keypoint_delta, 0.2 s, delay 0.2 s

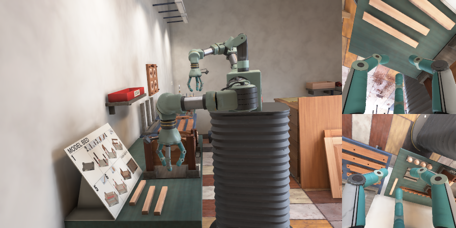R 170 165 1893, 0 100 0, -29 0 -96, 52, tips 0 -34 147, 29 17 147, -30 17 147. L -30 372 980, -2 100 2, -78 -3 62, 47, tips 0 32 146, 27 -16 146, -27 -15 146. Base. Camera 506, -1 17 98, 100 8 0

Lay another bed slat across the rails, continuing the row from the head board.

R500500500501500504498500496t500500500i500500500m500500500 L463575470487501469522498521t500500500i500500500m500500500 B500500500
